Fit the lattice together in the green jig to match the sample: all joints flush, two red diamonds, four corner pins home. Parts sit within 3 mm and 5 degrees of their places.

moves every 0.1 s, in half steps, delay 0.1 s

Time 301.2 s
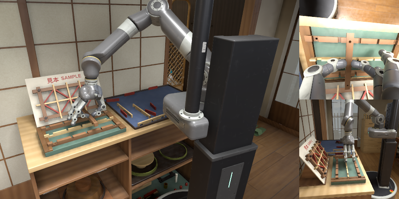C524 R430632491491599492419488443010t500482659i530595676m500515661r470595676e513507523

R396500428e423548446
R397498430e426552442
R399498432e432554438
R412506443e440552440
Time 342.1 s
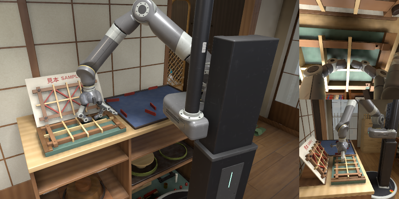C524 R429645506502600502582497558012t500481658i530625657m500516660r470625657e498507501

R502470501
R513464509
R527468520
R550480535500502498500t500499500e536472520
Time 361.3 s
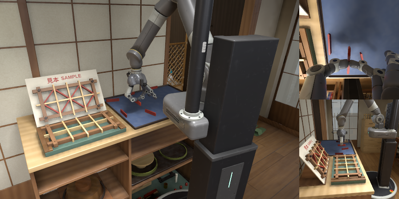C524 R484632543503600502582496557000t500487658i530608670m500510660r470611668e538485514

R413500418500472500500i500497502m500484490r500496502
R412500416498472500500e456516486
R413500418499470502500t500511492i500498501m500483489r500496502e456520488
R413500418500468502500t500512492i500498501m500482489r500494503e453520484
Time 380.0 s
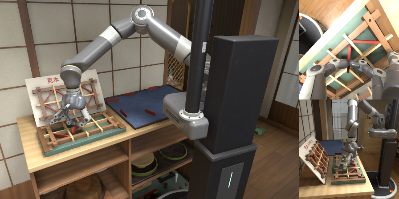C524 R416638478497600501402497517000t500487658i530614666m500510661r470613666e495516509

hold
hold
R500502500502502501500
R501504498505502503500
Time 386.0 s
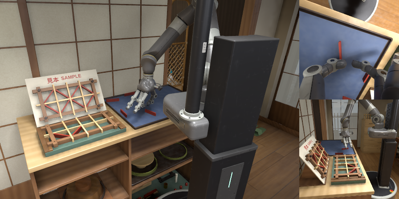C524 R502640542497600497435496424013t500481658i530625657m500517660r470625657e570497538

R513514511501498498500
R503504503
hold
hold
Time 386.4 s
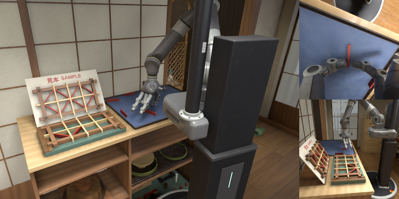C524 R507643546498600497438496422013t500481658i530625657m500517660r470625657e572499540

hold
R500512500
R500526500
R500530500
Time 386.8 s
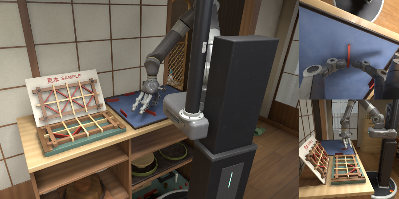C524 R507643546498600497438497422013t500481658i530625657m500517660r470625657e571499540

R500526500
R500520500
R500512500
hold
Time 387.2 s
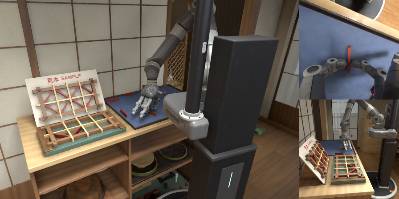C524 R507650546498600497437497422013t500481658i530625657m500517660r470625657e568503543

hold
hold
hold
Rt500505500m500495500
hold
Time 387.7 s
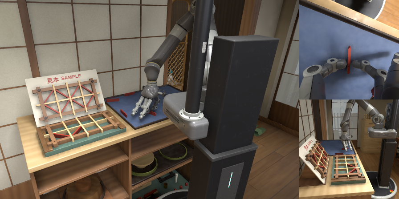C524 R507650546498600497437497422012t500481658i530625657m500517660r470625657e568503543

Rm500495500
Rt500504500m500495500
Rt500503500m500495500
Rt500501500m500499500
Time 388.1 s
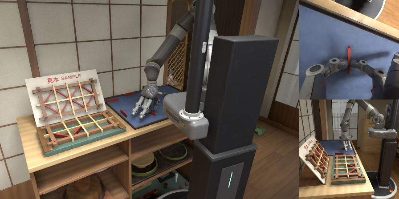C524 R507650546498600497437497422001t500486658i530625657m500511660r470625657e568503543

Rt500501498i500498501m500495497r500498501
R500502500i500497503r500497502
Rt500503498i500497503m500494497r500497503
Rt500503499i500495504m500496498r500495504
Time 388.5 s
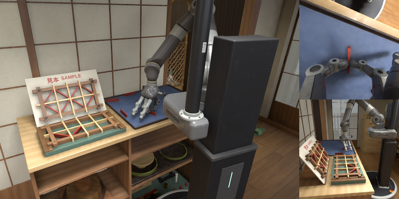C524 R507650546498600497437497422000t500486657i530623658m500510659r470622659e568503543

Ri500497502m500495498r500494505
Rt500504499i500499501m500494498
Rt500504498i500502498m500493497r500496503
R500494500
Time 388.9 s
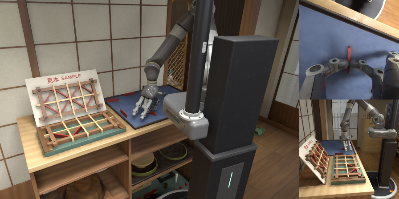C524 R507650546498600497437497422000t500486657i530616664m500510660r470617664e568503543

R500478500t500505498i500500499m500492496r500496503
R497454497t500506497i500496503m500491495r500496503
R490430494i500493505m500490495
R474428486500498500500t500507496i500493505m500489494r500497502
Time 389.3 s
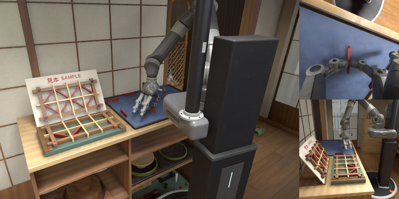C524 R506643545498600497437497422000t500486658i530615664m500509660r470612667e570499540

R450444473500494500500e491482481
R423466461500492500500t500508496i500496502m500488493r500497502
R402486450498490500500t500509495i500497502m500487492r500497502
R391498442498488499500
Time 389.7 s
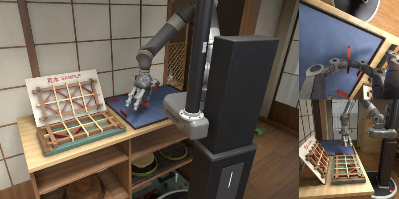C524 R493632538498600498441497419000t500486658i530608669m500509660r470609669e568494535

R389500440500486500500t500510494i500497502m500485491r500497502
R389500440500484502500e412530509
R389500440500482502500i500497502m500484490r500497501e411536507
R389500442500478500500t500511493i500497502m500483489r500498501e409538499
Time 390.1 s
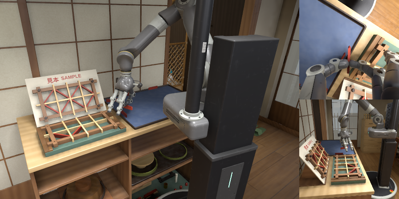C524 R468632525499600497451497413000t500487658i530606671m500509660r470606671e548500538

R389500440500476500500i500497502m500482489r500497501
R389500440500478502500i500497501m500482488r500497502
R389500440499480502500t500512493i500497501m500481488r500496502
R389498440499482502500
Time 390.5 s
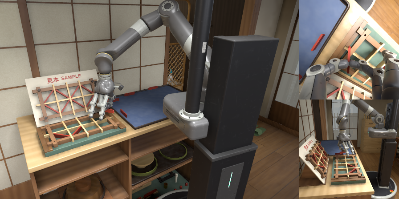C524 R444632512500600497466497406000t500487658i530602673m500509660r470603672e527509536

R389500442500484502500t500513492i500497501m500480487r500497502e414548467
R391500442500486502500t500513491i500497502m500479486r500497502e416550460
R394500443500488502500e420548451
R408506450500490502500t500514491i500497502m500478485r500497501e431546451
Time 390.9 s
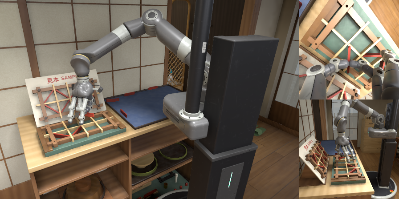C524 R419632499500600496478496403000t500487658i530599674m500509661r470599675e507519528

R429518461500494502500e445544460
R453524476501496504500i500497501r500498501e461536474
R477526489
R493520498
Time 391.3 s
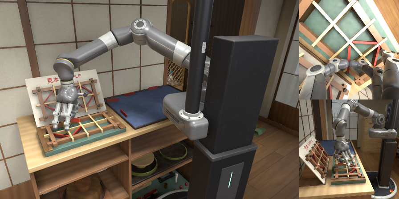C524 R405637492500600496483496402000t500487658i530595676m500509661r470596676e493530519

R500508502500500502500
hold
hold
R500500500
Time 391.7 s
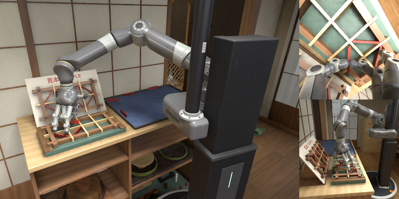C524 R404638492499600497483496402000t500487658i530595676m500509661r470596676e492531519

Rt500514490i500513493r500513493
hold
Ri500513492r500513492
Ri500513492r500513491
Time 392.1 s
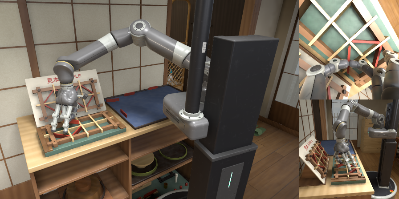C524 R404639492499600497483496402000t500487658i530605671m500509661r470607670e492531519

Ri500513491r500512491
Ri500511492r500512491
Ri500510492r500510492
hold
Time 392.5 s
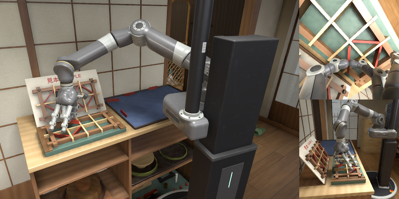C524 R404639492499600497483496402000t500487658i530620661m500509661r470622659e492531519

hold
hold
R502502500502500501500
R504504501503500505500
R506506501503500505500
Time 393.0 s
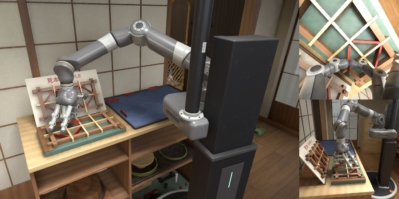C524 R404639492499600497483497402000t500487658i530625657m500509661r470625656e493531519

R504506501501500504500
R502504500501500504500
R506502499
R506502499500500500500
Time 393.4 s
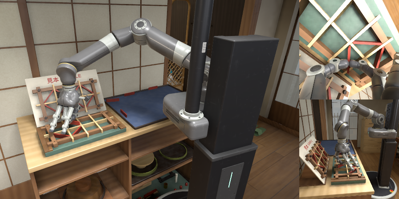C524 R405640492495600499483498402000t500487658i530625657m500509661r470625656e494529520

hold
R500506500499500496500
R500506500499500494500
R498508500499500494500
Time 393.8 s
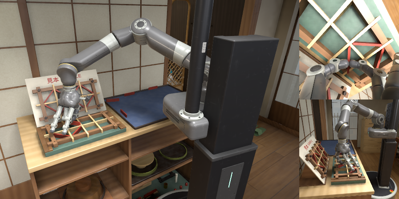C524 R406641492496600499483498402000t500487658i530625657m500509661r470625656e494530520

R498510500
R498510500500500498500
R500510500
R500508500
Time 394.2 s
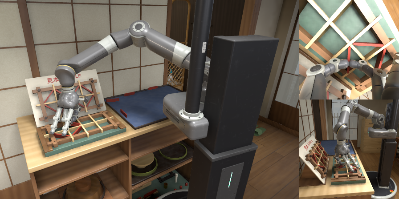C524 R405643492499600498483498402000t500487658i530625657m500509661r470625656e492532519

R500508500
R500506500
R500504500
R500502500
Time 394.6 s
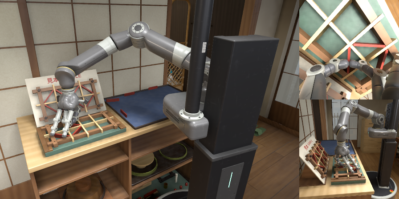C524 R405645492500600498483498402000t500487658i530625657m500509661r470625656e491534519

hold
hold
Rt500507495m500488493r500501499
Rt500500501m500499500r500501500
Rt500498500m500501500r500499500
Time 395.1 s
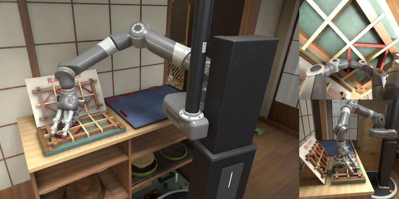C524 R405645492500600498483498402000t500487658i530625657m500509661r470626656e491534519

R500500502t500497500m500503500r500500501
Rt500495500m500505500r500499501
Rt500495500m500507500r500500501
hold
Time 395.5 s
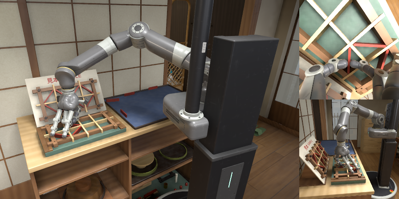C524 R405645492500600498483498402006t500483659i530625657m500513661r470625657e491534519

Rm500503500
hold
hold
Rr500502498
hold
Rt500500499
hold
Rr500503497
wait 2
R502484500
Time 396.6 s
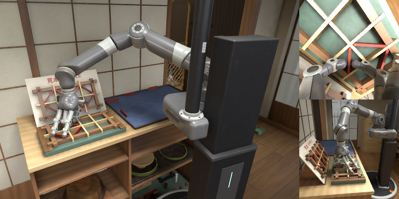C524 R405645492500600498483498402013t500481657i530625657m500517661r470623659e491534519

R504468501
R520462506
R540470513500498500500
R570482526500496500500e553458541
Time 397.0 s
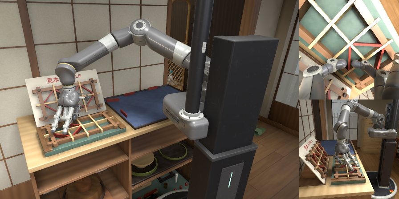C524 R407640492499600498483498402013t500481657i530625657m500517661r470622659e494529519

R600494538500494498500e571456555
R616498546498494499500e583452556
R621498551498492499500e589452553
R616500556498490499500e590460548
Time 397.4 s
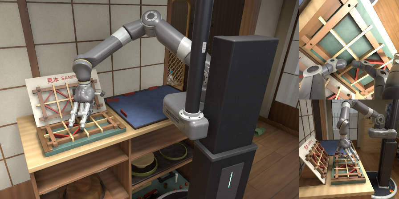C524 R427637500499600498487498401013t500481657i530625657m500517661r470622659e509519530

R607500561498488499500e588468541
R593500564498486499500e583478536
R580500567498484499500
R565500575497484497500
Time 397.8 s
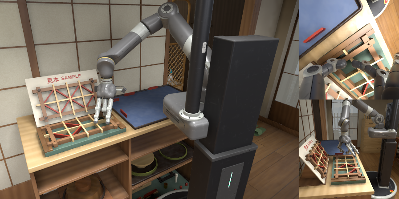C524 R451637513499600496496496400013t500481657i530625657m500517661r470622659e529511539

R548500581498482499500
R533502585498482499500
R519502590498482499500
R503500598498484499500
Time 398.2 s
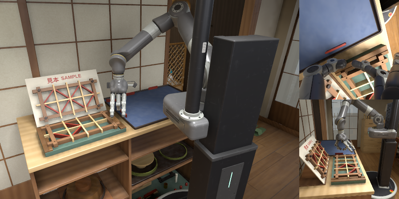C524 R462637530500600494510494401013t500481657i530625657m500517661r470622659e542511545

R487500602498486499500e507536527
R472500607500486498500e492544525
R463502612500488500500
R451500613500490500500
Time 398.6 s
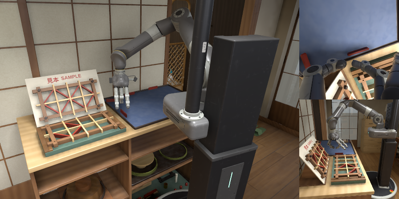C524 R460637553502600492522492403013t500481657i530625657m500517661r470622659e544518551

R443502614500492500500
R443512606502494500500
R450522592502494500500
R462524565
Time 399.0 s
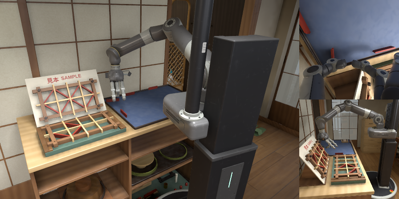C524 R449638577503600490528490405013t500481657i530625657m500517661r470622659e533531553

R476524539504498501500
R488516517
hold
hold
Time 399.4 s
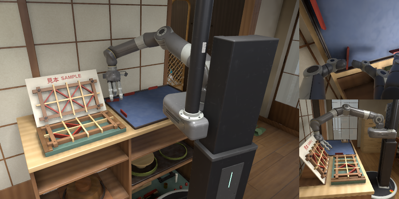C524 R444643588503600491530491405013t500481657i530625657m500517661r470622659e525541553

hold
R500500500
hold
hold
hold
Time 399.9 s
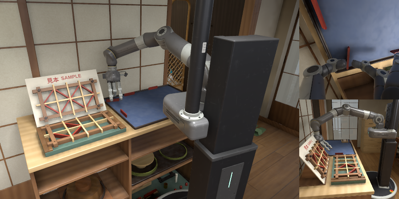C524 R444643588503600492530492405013t500481657i530625657m500517661r470622659e525541553

R500512500e501514506
R498524499
R498530500
R500526500
